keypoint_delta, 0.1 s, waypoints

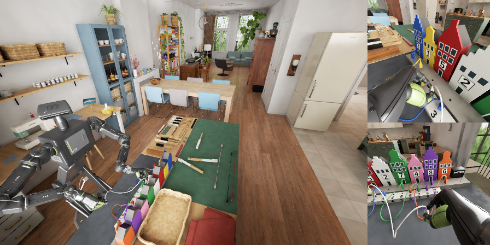R -551 980 629, 43 79 44, 73 -1 -69, 1, tips 15 37 124, 16 60 125, 7 45 63, -10 43 55, -22 42 51. L -324 1011 826, 48 78 -40, -62 -2 -79, 1, tips 15 -35 124, 17 -59 125, 7 -45 63, -11 -43 56, -22 -42 51. Base. Camera 1077, -1 51 86, 100 2 0

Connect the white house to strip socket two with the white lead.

R500500500496499503502499497t501511496i502488496m500500501r500500500l500500500 L500502501502501503497500496t501489497i501511497m500500500r501501501l500500500 B500499500
